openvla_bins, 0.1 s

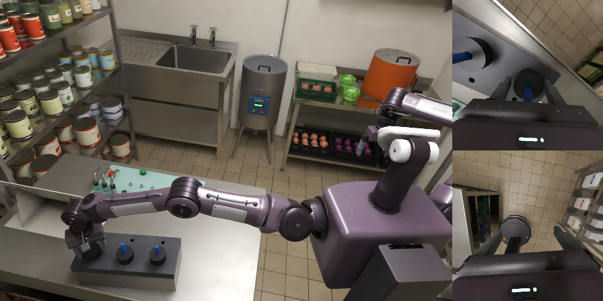R 616 8 1245, -6 78 63, 100 0 9, 110. L -466 351 1031, -5 77 63, -92 20 -33, 68. Base. Camera 1109, 6 -77 -63

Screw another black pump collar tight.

128 128 128 128 128 128 255 128 128 128 131 95 102 159 128 128 128
